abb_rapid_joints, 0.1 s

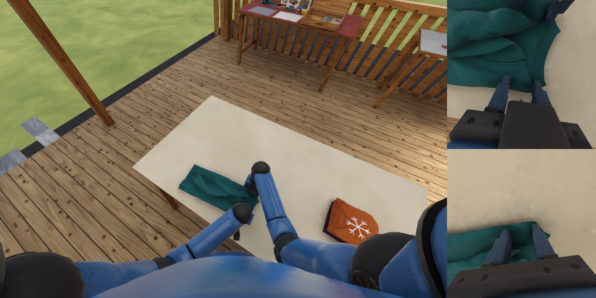R joints -5 5 81 3 -90 -144, 446 -172 20, -7 5 -100, -51 -86 0, 40. L joints -55 2 84 -6 -73 26, 335 -108 22, 21 -12 -97, -51 -86 -1, 43. Torso joints 795. Base. Head -3 54. Camera 103 -4 911, 58 -3 -81, -5 -100 0
T_ROB_R: MoveAbsJ [-5.1,5.1,81.0,3.0,-90.1,-144.3], vmax, fine, tool0;
T_ROB_R: g_MoveTo 40.4;
T_ROB_L: MoveAbsJ [-55.1,1.6,84.4,-6.4,-73.3,25.5], vmax, fine, tool0;
T_ROB_L: g_MoveTo 43.0;
Set_torso [795.0];
Set_base [0.0,0.0,0.0];
Set_head [-2.9,54.5];

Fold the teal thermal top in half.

T_ROB_R: MoveAbsJ [-5.1,5.2,79.8,3.0,-88.8,-144.4], vmax, fine, tool0;
T_ROB_L: MoveAbsJ [-55.0,2.1,82.7,-6.4,-72.1,25.6], vmax, fine, tool0;
T_ROB_L: g_MoveTo 40.0;
Set_base [0.0,-0.1,0.0];
